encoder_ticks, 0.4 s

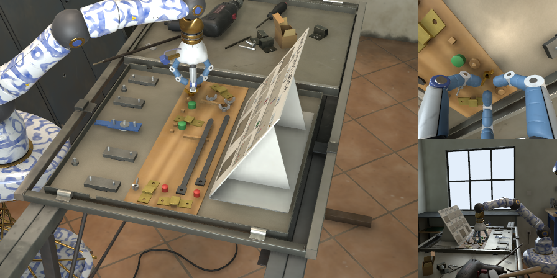R joints -3 40 44 65 -28 84 -67, 547 246 938, 0 -1 -100, -34 94 -1, 24, tips 0 -20 132, 17 10 133, -17 10 132. Torso joints 393. Base. Camera 1014 -1362 2024, -20 77 -61, 97 26 1
2010,2509,2552,2792,1731,3006,1290,24,0,-20,132,17,10,133,-17,10,132,393,0,0,2048

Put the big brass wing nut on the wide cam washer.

2017,2513,2554,2805,1735,2994,1283,24,0,-20,132,17,10,133,-17,10,132,393,0,0,2048
